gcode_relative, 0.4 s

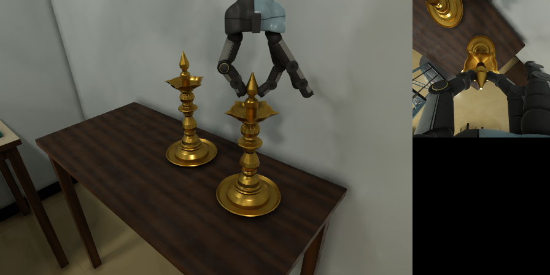R 700 0 309, 1 0 -100, 83 -56 1, 20, tips 0 -23 175, 30 100 175, 0 20 178, -30 107 171. Camera 345 -462 522, 40 77 -50, 88 -48 -4

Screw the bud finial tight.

G91 G1 X-0.7 Y-0.5 Z-0.1 A0.4 B0.1 C-44.5 S5.1
